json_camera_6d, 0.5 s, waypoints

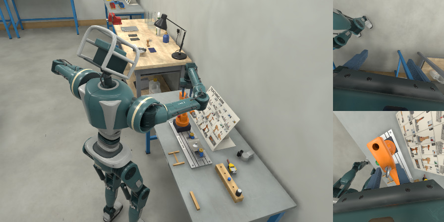R 138 -109 1546, -6 78 62, 100 2 8, 41. L -427 -63 1699, -4 78 62, -16 -62 77, 110. Base. Camera 1956, 5 -78 -62
{"right": {"position": [0.138, -0.109, 1.546], "rotation": [-0.048, -0.624, 0.780, 0.997, 0.019, 0.076], "gripper": 0.041}, "left": {"position": [-0.427, -0.063, 1.699], "rotation": [-0.986, 0.067, -0.151, -0.160, -0.621, 0.768], "gripper": 0.110}, "base": [0.000, 0.000, 0.000]}

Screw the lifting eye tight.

{"right": {"position": [0.138, -0.109, 1.546], "rotation": [0.772, -0.361, 0.524, 0.634, 0.506, -0.585], "gripper": 0.001}, "left": {"position": [-0.427, -0.063, 1.699], "rotation": [-0.986, 0.067, -0.151, -0.160, -0.621, 0.768], "gripper": 0.110}, "base": [0.000, 0.000, 0.000]}
